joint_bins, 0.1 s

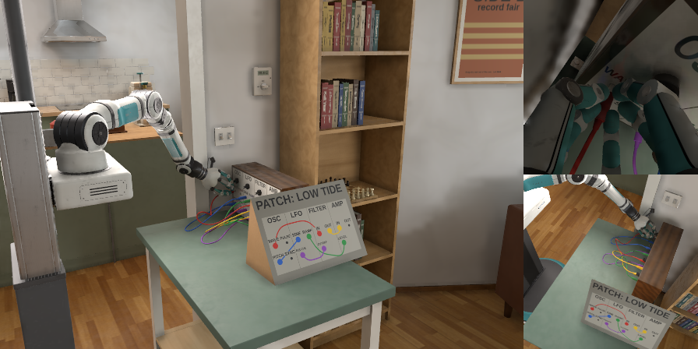R joints -44 77 63 81 -35 58, 729 446 130, 82 -1 -57, -18 -95 -25, 18, tips 0 -16 147, 15 -5 147, 9 13 147, -10 15 147, -18 -6 148. Torso joints 795. Base. Camera -113 -1311 735, 48 83 -27, 86 -50 -1

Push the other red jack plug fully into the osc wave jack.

129 130 124 130 129 125 31 128 128 128 128 128 128 128 128 128 128 128 128 129 128 128 128 128 128 128
